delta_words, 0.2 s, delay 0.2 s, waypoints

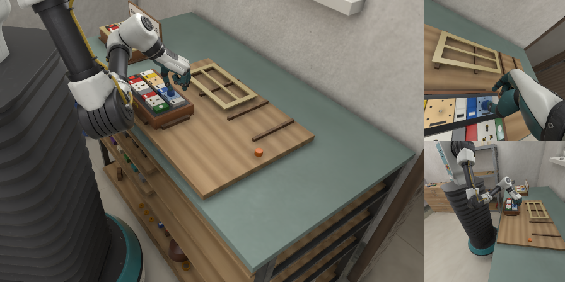R -83 636 949, 0 100 1, 100 0 10, 15, tips 13 26 124, 15 69 126, 6 43 74, -10 40 66, -21 39 60. Base. Camera 743, 3 67 74, 100 -4 0

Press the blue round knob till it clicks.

R right 1 down 10 near 1 cw 1 open 1t503498501i500500500m500500500r500500500l501500499 B501500499
